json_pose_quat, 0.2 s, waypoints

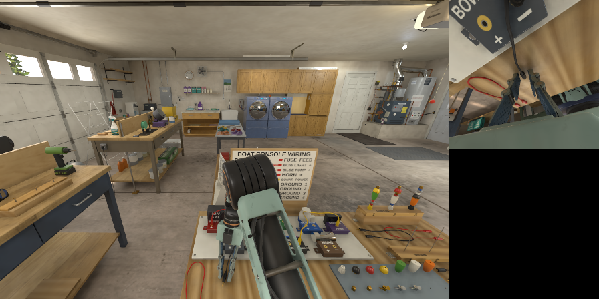R 428 136 28, -41 12 -90, -29 -96 1, 23. Base. Camera 13 136 682, 94 1 -34, 1 -100 0
{"arm": {"position": [0.428, 0.136, 0.028], "rotation": [0.029, -0.965, 0.144, 0.218], "gripper": 0.023}, "base": [0.000, 0.000, 0.000]}

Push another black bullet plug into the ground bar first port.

{"arm": {"position": [0.429, 0.136, 0.027], "gripper": 0.000}}
